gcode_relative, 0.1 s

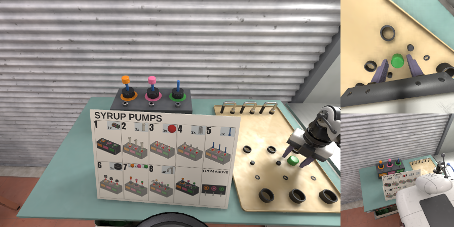R 577 -464 24, 0 0 -100, -70 -71 0, 49. Base. Camera 252 2 566, 72 2 -69, 2 -100 0

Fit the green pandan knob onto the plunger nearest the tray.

G91 G1 X0.0 Y0.0 Z0.0 A0.0 B0.0 C0.0 S8.6
